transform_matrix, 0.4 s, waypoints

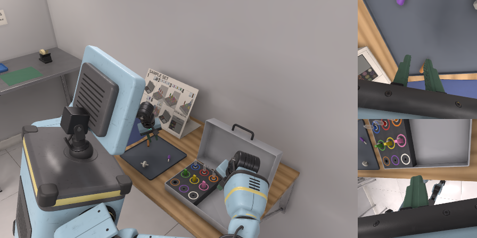R 505 -175 217, -2 45 -89, 28 -85 -44, 0. L 490 365 87, 22 14 -97, -95 27 -18, 25. Base. Camera -18 -733 1022, 43 71 -56, 86 -52 0
right matrix: 0.958 0.285 -0.016 0.505 0.261 -0.854 0.451 -0.175 0.115 -0.436 -0.892 0.217; gripper: 0.000
left matrix: -0.236 -0.946 0.220 0.490 -0.953 0.270 0.137 0.365 -0.189 -0.178 -0.966 0.087; gripper: 0.025
base: 0.000 0.000 0.000

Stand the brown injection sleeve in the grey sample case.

right matrix: 0.959 0.284 -0.014 0.505 0.259 -0.854 0.451 -0.175 0.116 -0.436 -0.892 0.216
left matrix: -0.366 -0.912 0.186 0.483 -0.803 0.410 0.433 0.419 -0.471 0.010 -0.882 0.056
